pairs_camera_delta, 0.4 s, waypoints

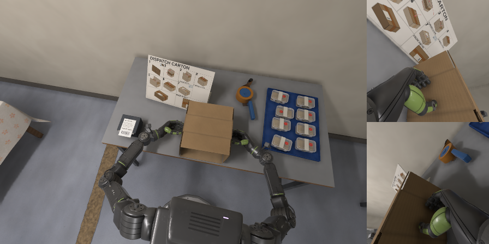R 279 84 1159, -98 -16 8, 17 -74 65, 44, tips 16 17 124, 21 76 125, 4 76 125, -12 77 122, -27 79 109. L -13 39 1183, 99 15 -7, -16 74 -65, 44, tips 16 -17 124, 21 -76 125, 4 -75 125, -12 -77 122, -27 -79 109. Base. Camera 1977, 0 -43 -90

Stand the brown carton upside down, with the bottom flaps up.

R: position x=-5 y=-13 z=-25 rotation rx=-0.2 ry=+0.1 rz=-0.2 grip=-1 thumb thumb_x=-2 thumb_y=+0 thumb_z=+1 index index_x=+0 index_y=+0 index_z=+0 middle middle_x=+0 middle_y=+0 middle_z=+0 ring ring_x=+0 ring_y=+0 ring_z=+0 little little_x=+0 little_y=+0 little_z=+0 | L: position x=+6 y=-10 z=-26 rotation rx=+0.0 ry=+0.1 rz=+0.2 grip=+1 thumb thumb_x=-1 thumb_y=+0 thumb_z=+0 middle middle_x=-1 middle_y=-2 middle_z=+1 ring ring_x=+0 ring_y=+0 ring_z=+0 little little_x=+0 little_y=+0 little_z=+0 | base forward=+0 left=+0 turn_left=+0.0
